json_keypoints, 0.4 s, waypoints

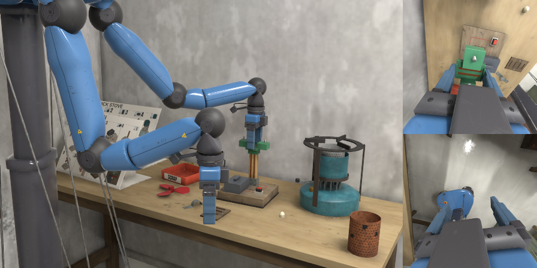R 444 -293 210, 0 0 -100, 0 -100 0, 94. L 602 384 204, -1 1 -100, -44 -90 0, 64. Base. Camera 464 -1361 666, -4 97 -24, 100 4 0
{"right": {"points": [443.5, -293.2, 329.9, 443.8, -236.3, 209.8, 443.8, -350.3, 209.9]}, "left": {"points": [603.4, 383.4, 324.1, 584.1, 346.7, 204.0, 620.7, 421.8, 204.3]}, "base": [0.0, 0.0, 0.000]}

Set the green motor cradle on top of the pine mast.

{"right": {"points": [443.8, -293.0, 329.9, 444.1, -236.1, 209.9, 444.1, -350.1, 209.9]}, "left": {"points": [603.4, 383.5, 323.9, 581.2, 341.0, 203.7, 623.6, 427.8, 204.0]}, "base": [0.1, 0.0, 0.000]}
